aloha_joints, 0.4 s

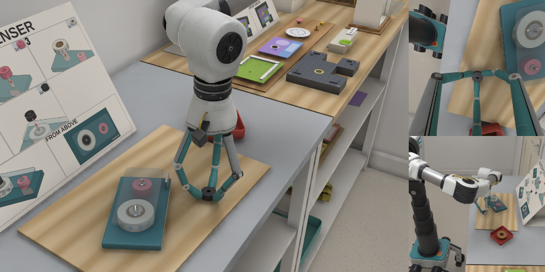R joints 82 26 -105 97 -101 73 -98, 443 -14 23, 0 0 -100, 99 -15 0, 21, tips 0 -16 199, 15 9 199, -15 8 199. Torso joints 422. Camera 73 537 592, 47 -68 -56, -81 -58 2
[1.425, 0.460, -1.828, 1.692, -1.761, 1.268, -1.713, 0.12, 0.000, -0.016, 0.199, 0.015, 0.009, 0.199, -0.015, 0.008, 0.199, 0.422]

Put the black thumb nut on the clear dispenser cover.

[1.510, 0.411, -1.787, 1.677, -1.663, 1.334, -2.145, 0.04, 0.000, -0.004, 0.195, -0.001, 0.000, 0.193, 0.001, 0.000, 0.193, 0.422]
